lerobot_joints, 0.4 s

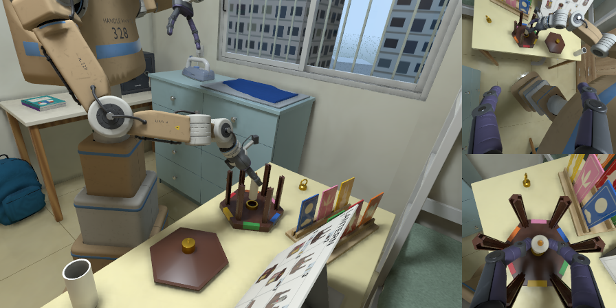R joints 26 15 -27 69 -30 -42 121, 539 -179 135, 55 26 -79, 43 -90 0, 20, tips 0 -18 145, 0 19 146. L joints 107 36 -57 142 -80 24 -93, 263 101 521, 14 -47 -87, -55 -77 33, 126, tips 0 75 146, 0 -74 147. Torso joints 657. Base. Camera 437 -918 597, 2 89 -45, 100 2 7
{"right_j1.pos": 26.1, "right_j2.pos": 14.6, "right_j3.pos": -27.0, "right_j4.pos": 68.7, "right_j5.pos": -29.6, "right_j6.pos": -41.8, "right_j7.pos": 121.3, "right_grip.pos": 16, "right_thumb_x.pos": 0.0, "right_thumb_y.pos": -17.6, "right_thumb_z.pos": 145.2, "right_index_x.pos": 0.0, "right_index_y.pos": 19.4, "right_index_z.pos": 146.0, "left_j1.pos": 107.3, "left_j2.pos": 36.3, "left_j3.pos": -56.9, "left_j4.pos": 141.8, "left_j5.pos": -79.7, "left_j6.pos": 23.9, "left_j7.pos": -92.9, "left_grip.pos": 100, "left_thumb_x.pos": 0.0, "left_thumb_y.pos": 74.6, "left_thumb_z.pos": 146.0, "left_index_x.pos": 0.0, "left_index_y.pos": -74.1, "left_index_z.pos": 146.5, "t1.pos": 657.2, "forward.pos": 0.0, "left.pos": 0.0, "turn_left.pos": 0.0}

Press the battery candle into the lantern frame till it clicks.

{"right_j1.pos": 26.0, "right_j2.pos": 14.1, "right_j3.pos": -28.2, "right_j4.pos": 66.0, "right_j5.pos": -26.7, "right_j6.pos": -39.7, "right_j7.pos": 119.5, "right_grip.pos": 4, "right_thumb_x.pos": 0.0, "right_thumb_y.pos": 6.7, "right_thumb_z.pos": 134.0, "right_index_x.pos": 0.0, "right_index_y.pos": -18.3, "right_index_z.pos": 125.0, "left_j1.pos": 107.3, "left_j2.pos": 36.3, "left_j3.pos": -56.9, "left_j4.pos": 141.8, "left_j5.pos": -79.7, "left_j6.pos": 23.8, "left_j7.pos": -92.9, "left_grip.pos": 100, "left_thumb_x.pos": 0.0, "left_thumb_y.pos": 74.6, "left_thumb_z.pos": 146.0, "left_index_x.pos": 0.0, "left_index_y.pos": -74.1, "left_index_z.pos": 146.5, "t1.pos": 657.4, "forward.pos": 0.0, "left.pos": 0.0, "turn_left.pos": 0.0}
